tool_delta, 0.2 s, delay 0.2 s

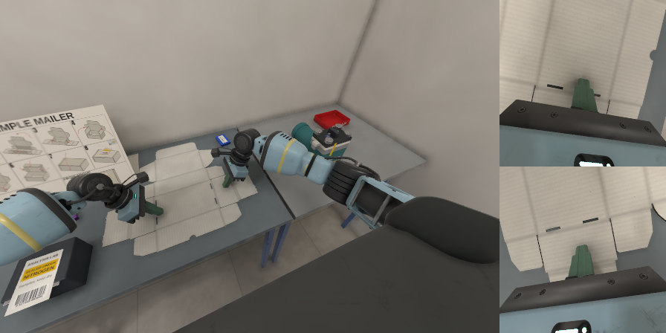R -92 537 412, -41 90 -16, -38 -1 92, 0. L -312 536 296, 41 90 18, 39 0 -92, 0. Base. Camera 1334, 0 73 69, 100 0 0

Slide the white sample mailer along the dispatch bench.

R496497507501499500500 L499501506 B500500500
